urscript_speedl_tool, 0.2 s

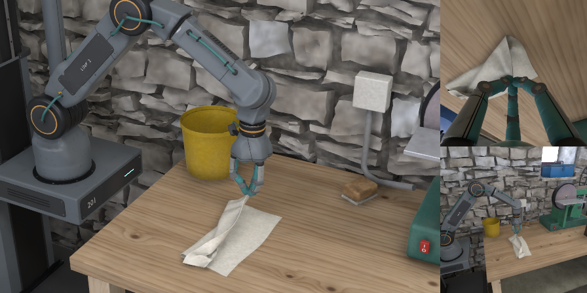R 72 882 1422, -1 100 0, 100 1 -3, 0, tips 0 -8 148, 3 3 147, -7 2 148. Camera 969, 0 48 88, 100 0 0

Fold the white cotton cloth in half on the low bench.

speedl(in_tool([0.006, 0.097, 0.130, 0.01, -0.02, -0.44]), a=5)
rq_move(221)
set_thumb([0.000, 0.000, 0.000])
set_index([0.000, 0.000, 0.000])
set_middle([0.000, 0.000, 0.000])
